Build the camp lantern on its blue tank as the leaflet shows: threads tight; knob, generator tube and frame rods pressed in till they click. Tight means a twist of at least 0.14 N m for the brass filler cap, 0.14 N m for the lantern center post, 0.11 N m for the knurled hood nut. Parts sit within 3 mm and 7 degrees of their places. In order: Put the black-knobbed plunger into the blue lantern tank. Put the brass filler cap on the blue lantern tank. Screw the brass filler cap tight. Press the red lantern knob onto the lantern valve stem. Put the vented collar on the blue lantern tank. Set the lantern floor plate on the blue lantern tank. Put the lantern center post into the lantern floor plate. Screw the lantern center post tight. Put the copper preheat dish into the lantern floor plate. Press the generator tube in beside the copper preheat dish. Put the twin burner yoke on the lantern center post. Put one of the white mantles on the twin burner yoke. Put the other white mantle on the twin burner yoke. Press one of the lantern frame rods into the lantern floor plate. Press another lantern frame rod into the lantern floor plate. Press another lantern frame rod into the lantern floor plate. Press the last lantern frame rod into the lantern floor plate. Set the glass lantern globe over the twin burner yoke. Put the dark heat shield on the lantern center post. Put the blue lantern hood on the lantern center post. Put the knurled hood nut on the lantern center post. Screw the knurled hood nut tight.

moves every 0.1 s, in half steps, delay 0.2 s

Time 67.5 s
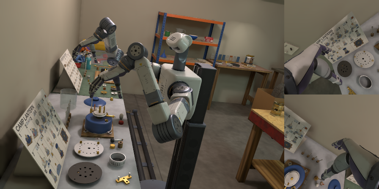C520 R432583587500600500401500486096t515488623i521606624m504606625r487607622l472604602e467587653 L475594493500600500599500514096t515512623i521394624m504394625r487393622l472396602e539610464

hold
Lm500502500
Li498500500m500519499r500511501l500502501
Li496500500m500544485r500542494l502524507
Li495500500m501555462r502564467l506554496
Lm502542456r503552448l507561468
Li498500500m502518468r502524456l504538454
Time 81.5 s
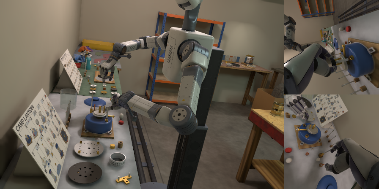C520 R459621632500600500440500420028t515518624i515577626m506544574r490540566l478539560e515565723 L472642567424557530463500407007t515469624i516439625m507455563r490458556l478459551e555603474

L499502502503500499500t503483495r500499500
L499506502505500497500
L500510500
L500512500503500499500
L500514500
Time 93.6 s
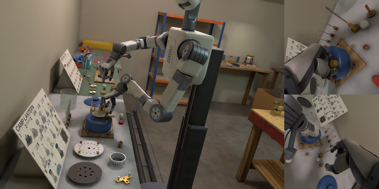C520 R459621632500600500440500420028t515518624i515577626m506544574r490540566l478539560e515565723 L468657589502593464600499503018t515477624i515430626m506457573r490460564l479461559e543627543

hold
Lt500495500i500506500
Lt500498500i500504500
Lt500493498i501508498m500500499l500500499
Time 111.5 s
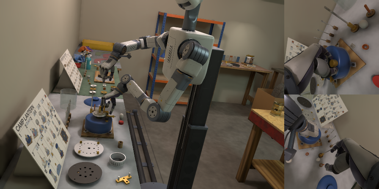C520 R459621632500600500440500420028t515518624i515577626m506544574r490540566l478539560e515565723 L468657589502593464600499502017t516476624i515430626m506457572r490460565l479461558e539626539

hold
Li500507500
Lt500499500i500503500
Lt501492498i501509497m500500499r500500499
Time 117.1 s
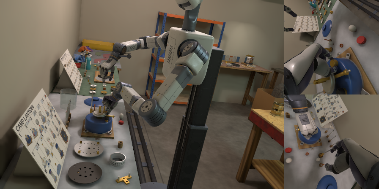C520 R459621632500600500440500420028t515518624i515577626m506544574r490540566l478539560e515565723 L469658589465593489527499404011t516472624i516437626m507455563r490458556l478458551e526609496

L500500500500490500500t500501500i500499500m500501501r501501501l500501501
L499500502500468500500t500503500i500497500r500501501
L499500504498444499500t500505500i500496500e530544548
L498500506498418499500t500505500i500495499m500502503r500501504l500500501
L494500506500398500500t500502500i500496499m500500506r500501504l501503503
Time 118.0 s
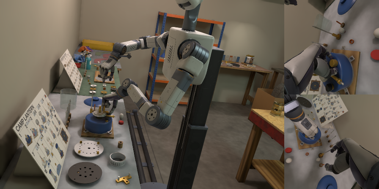C520 R459621632500600500440500420028t515518624i515577626m506544574r490540566l478539560e515565723 L469658589486593467591499458019t515477624i515429625m507457570r491460563l479461556e537625526

L498500499497458501500
L498498499499484502500
Lr500500501l501500502
hold
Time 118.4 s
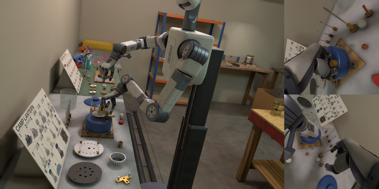C520 R459621632500600500440500420028t515518624i515577626m506544574r490540566l478539560e515565723 L468658589502593464600499502018t515476624i515430625m506457574r490460566l478461558e538626538

Lt500495500i500504500l500500501
hold
hold
Lt500501500i500504500
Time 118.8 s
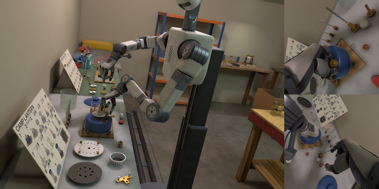C520 R459621632500600500440500420028t515518624i515577626m506544574r490540566l478539560e515565723 L468658589502593464600499503015t515474624i516431625m506457574r490460566l479461559e538626538

hold
Li500504500
Lt500496499
Lt501488497i501509497m500500498r500499498l500499499
Lt501481495i502516494m501500497r500500497l501500497
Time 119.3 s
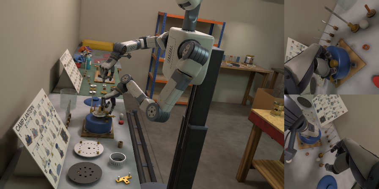C520 R459621632500600500440500420028t515518624i515577626m506544574r490540566l478539560e515565723 L468658589502593464600499503013t515474624i516435626m506457574r490460566l478461559e538626538

Lt502480494i503518493l501499497
L500500500500504500500m500500497r500500497
L502500501500526500500m500500497r500500497l501500498
L504500499500556500500i502517494m500500497l500500498
L506500500500586500500m500500497r500500497l500500498e491486394
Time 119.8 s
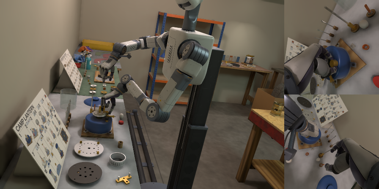C520 R459621632500600500440500420028t515518624i515577626m506544574r490540566l478539560e515565723 L468658589501593464600499500010t515472624i517437625m506457570r491460563l479460556e538626536

L507500498500604500500
L508500496501614498500m500500497r499500497l500499498
L506500496501614498500
L504500495503598499500
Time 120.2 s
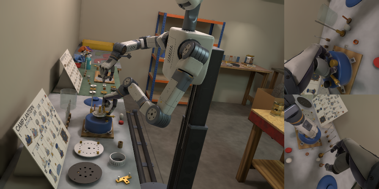C520 R459621632500600500440500420028t515518624i515577626m506544574r490540566l478539560e515565723 L469658589479593470580499440010t516471624i516436625m506456567r491460560l479460554e535621512

L504500495503574499500m500499498r500499498l500499498e453434425
L501500496503542499500
hold
Lm500499499r500498499
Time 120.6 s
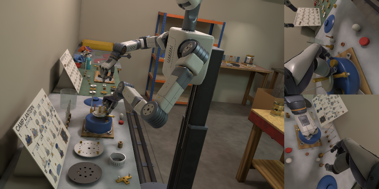C520 R459621632500600500440500420028t515518624i515577626m506544574r490540566l478539560e515565723 L469658589465593488530499405010t516471624i516436625m507456564r490460557l478459552e526609497

hold
Lt500486497i501514496r500499500
L500500500500496500500t500495499i500505499r500501500
L500500500500490500500t500501500i500499500m500501501
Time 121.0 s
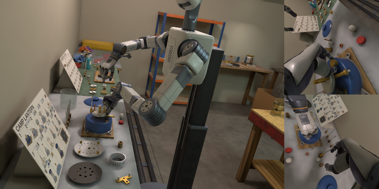C520 R459621632500600500440500420028t515518624i515577626m506544574r490540566l478539560e515565723 L469658589465593490527499404011t516471624i516436625m507455563r490458556l478458551e526608496

L499500502500470500500t500503500i501497500r500501500
L499500504500444500500
L496500507498416499500
L494500506498396499500
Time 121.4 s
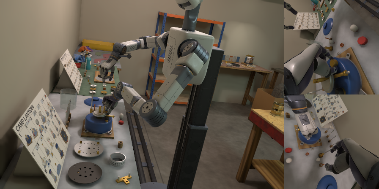C520 R459621632500600500440500420028t515518624i515577626m506544574r490540566l478539560e515565723 L469658589467593485541499409014t516474624i516433625m507456563r490459556l478458551e530614501

L494498506499388502500t500501500m500500501r500500501l500500501e535554630
L494500504499386502500i500499500m500501505r500501502l500501504e520536635
L493498502497402501500i499498500m500501507r500500505l500501503
L496498501497424501500t499501500m500500506r500501504l501502505
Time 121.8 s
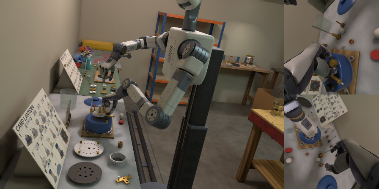C520 R459621632500600500440500420028t515518624i515577626m506544574r490540566l478539560e515565723 L469658589486594467591499458016t516475624i516433625m507456564r490459557l478459551e537625526

L497498501497456501500m500500505l500500503
Lm500500502r500500502l500500503
Lm500500502r500500502l500500502
Lm500500502
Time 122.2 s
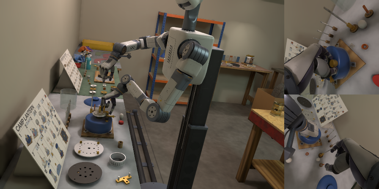C520 R459621632500600500440500420028t515518624i515577626m506544574r490540566l478539560e515565723 L468658589502593464600499503017t515476624i515430625m507457572r490460561l478460556e538626539

Lt500496500i500504500r500500504l501501502
hold
L500500500t500496500i500504500
Lt500501500i500504500
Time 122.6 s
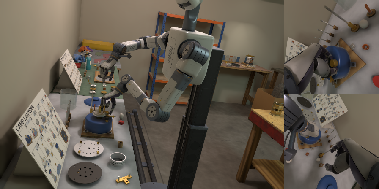C520 R459621632500600500440500420028t515518624i515577626m506544574r490540566l478539560e515565723 L468658589502593464600499503015t515474624i515432625m507457574r490460565l479461559e538626539

Li500504500
Lt500496499i500504499
Lt501487497i502511496m500500498r500500498l500500498
Lt502480495i503517494m500500497r500500497
L500500500500504500500t502481494i503518494m500500497l501500497
